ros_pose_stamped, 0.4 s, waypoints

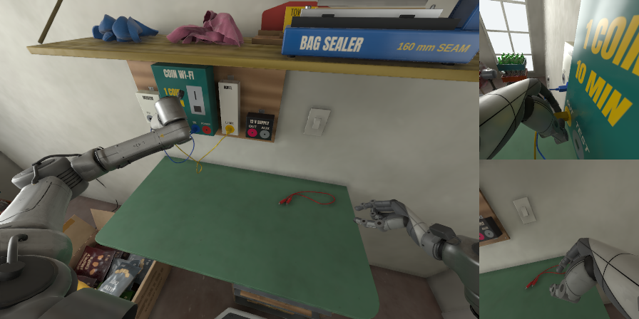R 470 -271 213, 25 70 -67, 94 -34 0, 15, tips 15 29 134, 16 73 135, 7 47 80, -11 43 71. L 691 448 277, 61 1 -80, 5 -100 2, 3, tips 17 -36 121, 20 -62 122, 7 -48 68, -11 -47 60. Base. Head 13 42. Camera 129 18 672, 72 17 -67, 23 -97 0
right_pose: {position: {x: 0.4702, y: -0.2706, z: 0.2127}, orientation: {x: -0.746, y: -0.527, z: -0.334, w: 0.234}}
right_gripper: {position: 0.0147}
right_thumb: {thumb_x: 0.0150, thumb_y: 0.0291, thumb_z: 0.1341}
right_index: {index_x: 0.0165, index_y: 0.0728, index_z: 0.1353}
right_middle: {middle_x: 0.0069, middle_y: 0.0471, middle_z: 0.0802}
right_ring: {ring_x: -0.0106, ring_y: 0.0435, ring_z: 0.0711}
left_pose: {position: {x: 0.6914, y: 0.4482, z: 0.2766}, orientation: {x: 0.947, y: 0.029, z: 0.320, w: 0.003}}
left_gripper: {position: 0.0032}
left_thumb: {thumb_x: 0.0174, thumb_y: -0.0360, thumb_z: 0.1210}
left_index: {index_x: 0.0197, index_y: -0.0624, index_z: 0.1224}
left_middle: {middle_x: 0.0071, middle_y: -0.0484, middle_z: 0.0677}
left_ring: {ring_x: -0.0107, ring_y: -0.0469, ring_z: 0.0601}
base: {forward: 0.0000, left: 0.0000, turn_left: 0.000}
head: {pan: 0.227, tilt: 0.734}

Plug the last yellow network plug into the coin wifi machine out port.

right_pose: {position: {x: 0.4717, y: -0.2706, z: 0.2119}, orientation: {x: -0.747, y: -0.526, z: -0.332, w: 0.235}}
right_gripper: {position: 0.0143}
right_thumb: {thumb_x: 0.0146, thumb_y: 0.0286, thumb_z: 0.1340}
right_index: {index_x: 0.0163, index_y: 0.0725, index_z: 0.1352}
right_middle: {middle_x: 0.0069, middle_y: 0.0472, middle_z: 0.0804}
right_ring: {ring_x: -0.0106, ring_y: 0.0439, ring_z: 0.0714}
left_pose: {position: {x: 0.7077, y: 0.4471, z: 0.2775}, orientation: {x: 0.947, y: 0.028, z: 0.321, w: 0.004}}
left_gripper: {position: 0.0000}
left_thumb: {thumb_x: 0.0194, thumb_y: -0.0572, thumb_z: 0.1132}
left_index: {index_x: 0.0231, index_y: -0.0428, index_z: 0.1115}
left_middle: {middle_x: 0.0071, middle_y: -0.0483, middle_z: 0.0678}
left_ring: {ring_x: -0.0107, ring_y: -0.0470, ring_z: 0.0601}
base: {forward: -0.0002, left: 0.0000, turn_left: 0.000}
head: {pan: 0.226, tilt: 0.734}
